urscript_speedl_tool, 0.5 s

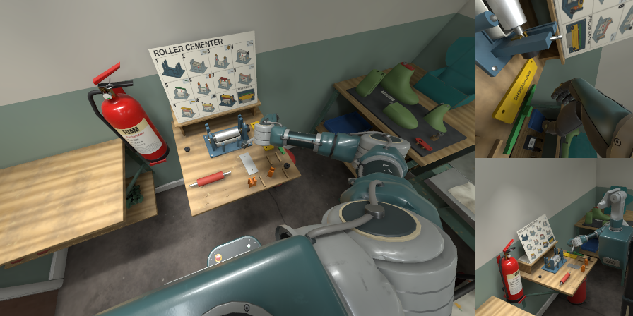R 175 588 505, 61 76 23, -24 -10 97, 53, tips 15 13 125, 21 81 126, 4 80 125, -13 81 122, -27 83 109. Base. Head -19 59. Camera 690, 0 86 51, 100 0 0

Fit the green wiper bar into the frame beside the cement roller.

speedl(in_tool([0.008, -0.003, 0.031, 0.00, 0.00, 0.00]), a=5)
rq_move(114)
set_thumb([0.000, 0.000, 0.000])
set_index([0.000, 0.000, 0.000])
set_middle([0.000, 0.000, 0.000])
set_ring([0.000, 0.000, 0.000])
set_little([0.000, 0.000, 0.000])
set_base([0.000, 0.000, 0.000])
set_head([0.00, 0.00])
